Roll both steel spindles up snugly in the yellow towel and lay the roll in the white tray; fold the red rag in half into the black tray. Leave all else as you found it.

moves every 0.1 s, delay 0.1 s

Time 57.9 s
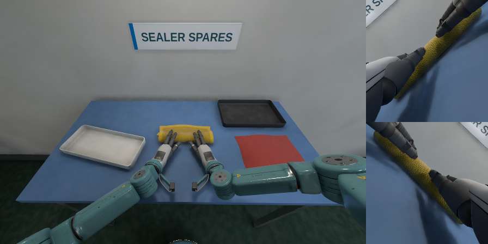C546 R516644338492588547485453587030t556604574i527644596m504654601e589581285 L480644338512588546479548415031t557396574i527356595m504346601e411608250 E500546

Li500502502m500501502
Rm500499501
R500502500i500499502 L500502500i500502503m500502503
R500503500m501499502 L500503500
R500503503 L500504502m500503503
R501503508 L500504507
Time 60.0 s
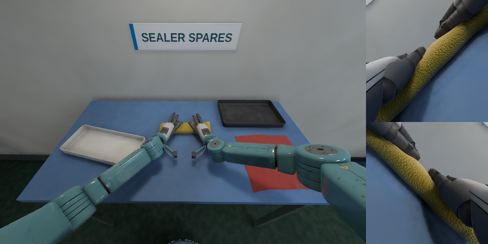C546 R516644371490588547485452586029t558604573i527643597m504653603e578579292 L482644372513587547478549415030t558396573i527357597m504347602e425601274 E500546

R504507528t498499504 L498507529t496500503
R504507524t496499504 L498508525t496500503
R504506518 L499507518
R504506513 L498507512t497500502
R503507508t499500501
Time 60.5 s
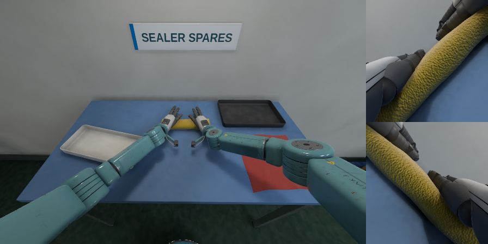C546 R517643383491588546485453587030t555603577i527643597m504654602e570578295 L483643385513588546479548415030t553396576i527356597m504347602e433594284 E500546

Rt499500500 Lt501501500
Rt499500499
Rt499501499 Lt501500499
Rt501500499 L499508502500500501500t503500498
R502507502t501500499 L499507502t504500498
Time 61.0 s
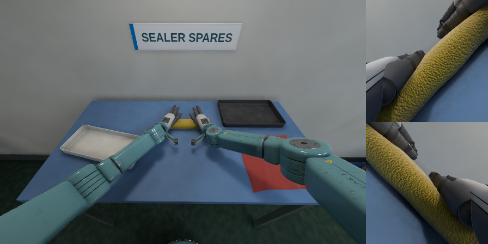C546 R517643384491588546485453587030t553604576i527643597m504654602e569577295 L482643386513588545479547414030t552396576i527356597m504347602e433594284 E500546

R502503501t501500499 L499503501t504500498
R502498500t501500499 L499498501
R502488499t501500499 L499488500t502500499
R503478498t501500499 L501479497500499501500
R508473495498500499500e521478505 L508473493497499501500
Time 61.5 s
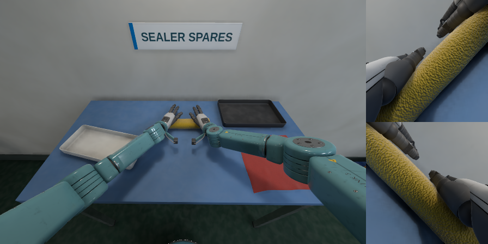C546 R518640382492589546485454587029t555604574i527643597m504654602e574574295 L482639384512589545478546414030t557396574i527356597m504347602e429593283 E500546

R515474491495500499500e525473505 L516474490494499502500
R525478488491501498500t500500501 L525477487491499503500t500500501
R532481485488501498500 L533480484488499503500t498500501
R536482484486501498500 L537481482486499503500t500500501
R537482484486501498500 L537481482485498503500e527483515
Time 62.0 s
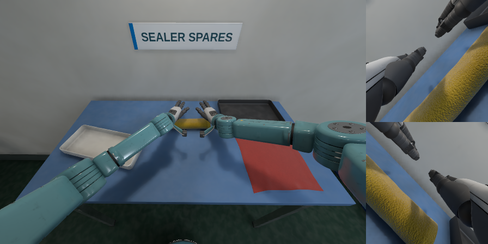C546 R527629377494593535485464592029t556604574i527643597m504654602e586563296 L492628378508594534479535409030t557397574i527356597m504347602e432590287 E500546

R536482484486501498500e525464494 L537482482485498504500t499500500e530480515
R536483484486501497500 L536482482486498504500e530474516
R535484484486501497500 L534483483487499503500e527469516
R533485485487501498500 L529485486488499503500e524468514
R525489489490501499500 L520491490491499502500e519476509
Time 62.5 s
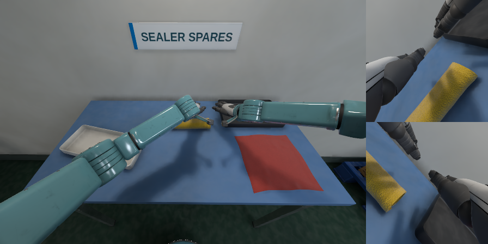C546 R547620368499599512486488598029t555604575i527643597m504654602e599545292 L511619368501600509480509402030t556396574i527356597m504347602e447578295 E500546

R516493493493501499500 L512495494495499501500e511486505
R507496497496501499500 L504498498
R502499499 L501499500
hold
hold
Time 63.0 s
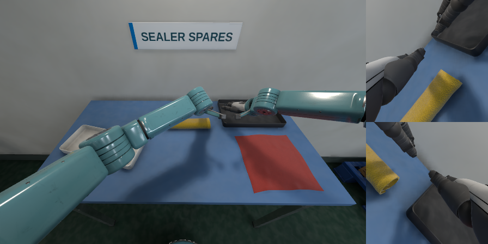C546 R555616364501600501487500599029t555604575i527643597m504654602e603539289 L516616364499600500481500402030t556396574i527356597m504347602e452570298 E500546

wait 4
Lt503502501i500502502
Lt518519511i498510510m500506506
Lt521547530i496520518m500519515
Lt500575543i495527521m500534520
Lt457591540i496526517m500534516
Lt445573523m500524509
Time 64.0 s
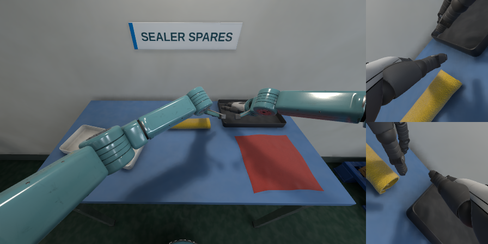C546 R555616364501600501487500599029t555604575i527643597m504654602e603539289 L516616365499600500481500402052t576437601i523375614m504366617e452571298 E500546

Lt457540506i499511505m500515503
Lt481520497i500505502
Lt489509497
Rt503498501i500499502m500499501 Lt493505498
Rt519481511i498491510m500493506
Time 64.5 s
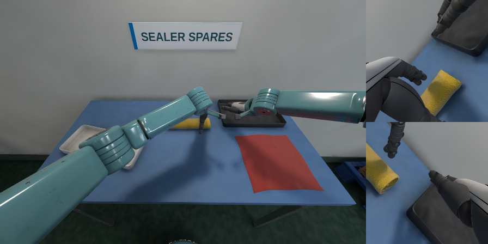C546 R555616364501600501487500599029t556604575i527643597m504654602e603539289 L516616365499600500481500402096t518511623i521394624m504393625e452571298 E500546

Rt521453530i496479519m500483515
Rt500424544i495470522m500467520
Rt457409540i496472517m500467516
Rt445428522m500471509
Rt456461506
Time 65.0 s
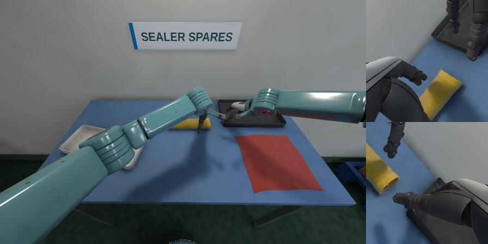C546 R555616364501600501487500599081t551518624i521611622m504618623e603539289 L516616365499600500481500402096t515512623i521394624m504393625e452571298 E500546

Rt481480497
Rt491491497
Rt494494498m500499500
B501502500
B504512500
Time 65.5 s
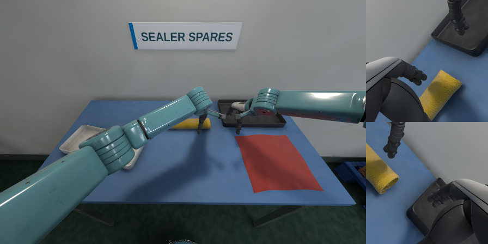C546 R555616364501600501487500599096t518489623i521607624m504607625e603539289 L516616365499600500481500402096t515512623i521394624m504393625e452571298 E500546

Rt499500500 B509526499
B513539499
L497501502 B516548499
B518552498
B518551498
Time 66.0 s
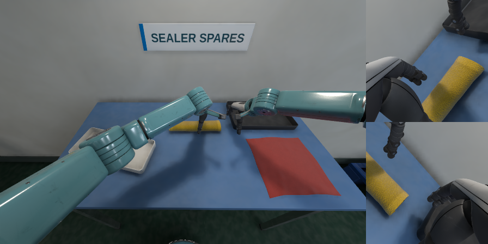C546 R555616364501600501487500599096t515487623i521607624m504607625e600539290 L516616365499600500481500402096t515512623i521394624m504393625e449571299 E500546

L500500500 B515545499
B512534499
B507521499
hold
hold
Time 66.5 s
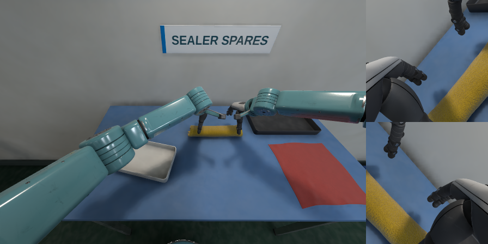C546 R555616363501600500487500599096t515487623i521607624m504607625e604539289 L517616365500600500481500402096t515512623i521394624m504393625e453571297 E500546

B500500500
hold
hold
hold
hold
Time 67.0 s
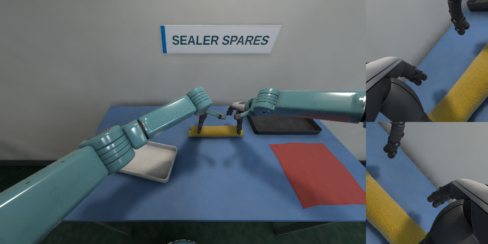C546 R555616364501600500487500599096t515487623i521607624m504607625e604539289 L516616365499600500481500402096t515512623i521394624m504393625e453571297 E500546

hold
hold
hold
hold
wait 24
R500503500500499500500t500502501i500495502m500498500 L501503499500499500500t500494501i500501500m500502500
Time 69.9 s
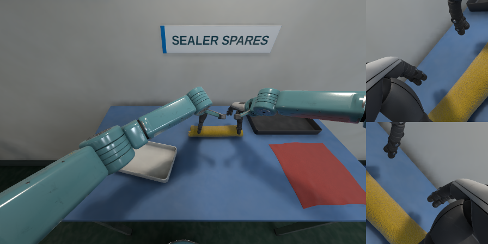C546 R555616364501600501487500599096t515487623i521607624m504607625e603539289 L516616365499600500481500402096t515512623i521394624m504393625e452571298 E500546

R500508500500498500500t500507502i500490502m500493500 L501507498500498500500t500490501i500507501m500508500e500500500
R500514500500498501500t500511501m500488500 L502513496500497500500t500490501i500512501m500512500e500499500
R500518500500497501500t500507501i500490500m500488500 L502517496500497499500t500492501i500509500m500512500e500499501
R499520500t500504500i500497500m500495500 L502520497500497499500t500495500m500505500e502500500
R500521501t500504500i500497500m500496500 L501520499t500497500i500500499m500504500e503499500
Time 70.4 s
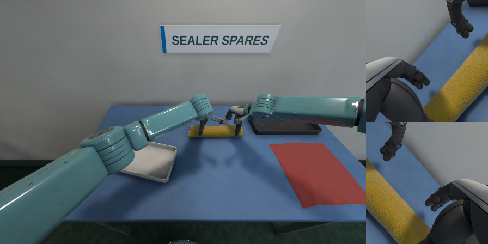C546 R554623364500600500483500599081t515497625i521593626m504594625e602543290 L517623363500600500486500401078t515500624i521408626m504406625e453571298 E500546

R500520500i500498500 L501520499t500497500i500499500m500501500e503499500
R500519500500500500500t500502500i500501500m499500500 L500519500t500499500i500501500m500502500e503499500
R500515500t500506500i500496500m500497500 L500515500i500501500e503499499
R500510500t500501500i500499500m500499500 L500510500e503499499
Rt500505500i500497500m500497500 Lt500501500e502500500
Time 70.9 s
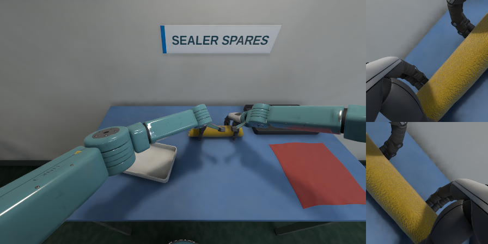C546 R555632364500600500483500599073t516503625i521591626m504591625e600548291 L517631363500600500486500401075t515498624i521408626m504408625e454570297 E500546

R500501500t500498500i500501500m500501500 L500502500
hold
L500500500
hold
Rt500503500i500497500m500495500 Lt500494500i500504500m500505500
hold
Rm500495500 Lm500505500
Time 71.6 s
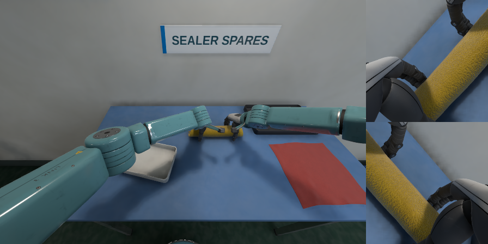C546 R554632364500600500483500599073t515502625i521591626m504591625e600548291 L517632363500600500486500401073t515497624i521409626m504409625e455570297 E500546

Rt500503500i500497500m500495500 Lt500495500i500504500m500505500
Rt500503500m500495500 Lt500495500m500505500
Rt500503500i500497500m500495500 Lt500495500i500504500m500505500
Rt500503500i501497500m500495500 Lt500495500i500504500m500505500
Rt500503500i501497500m500495500 Lt500496500i500504500m500505500
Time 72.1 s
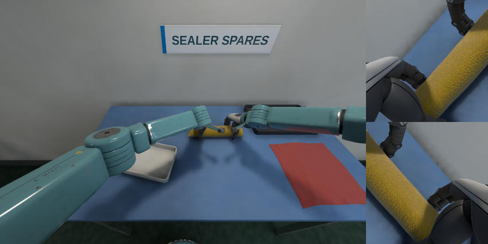C546 R554632364500600500483500599062t516507625i521586626m504582625e600548291 L517632363500600500486500401058t515489624i521415626m505417625e454570297 E500546

Rt500503500i500497500m500495500 Lt500496500i500504500m500505500
Rt500503500i500496500m500495500 Lt500496500i500504500m500505500
Rt500504500i500496500m500495500 Li500505500m500505500
Ri500496500m500495500 Lt500496500i500505500m500505500
Rt500504500i500495500m500494500 Li500505500m500506500
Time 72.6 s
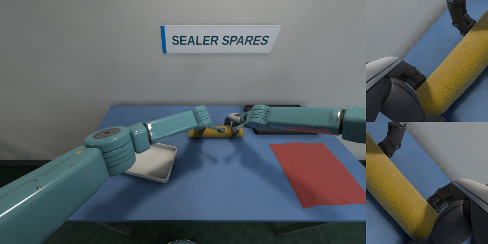C546 R554632364500600500483500598052t515511625i521581626m504576626e600548291 L517632363500600500486500401050t516486624i521420626m505423626e455570297 E500546

Rt500504500i500495500 Lt500495500i500505500
Ri500494499m500493499 Lt499500500i500506500m500503500
Rt500504500i500494500m500499499 Lm500501499
Rt500500499i500494500m500499499 Lt500495499i500503499m500503498
Lt500489499i500506499m500505499
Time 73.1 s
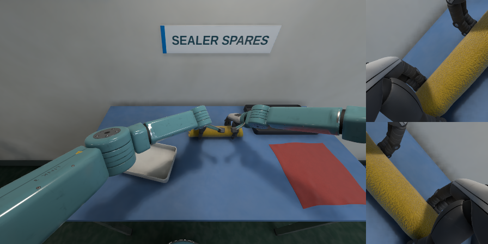C546 R554632364500600500483500598050t515511625i521577626m504575626e600548291 L517632363500600500486500401050t515487625i521423626m505424626e455570297 E500546

Rt500505499i500497499m500496499 Lt501484498i500509498m500507498
Rt500511500i499494499m500495499
Rt500516499i499491498m500493499
Li500509499
Rt501514498i500490498
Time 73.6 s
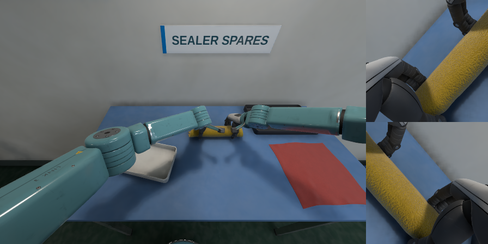C546 R554632364500600500483500598045t515514624i521576625m504573626e600548291 L517632363500600500486500401045t516484624i521424625m505425625e455570297 E500546

Rm500493498
Rt501514498
Lt500487498
Ri499490499
Lm500506499
hold
L500499499
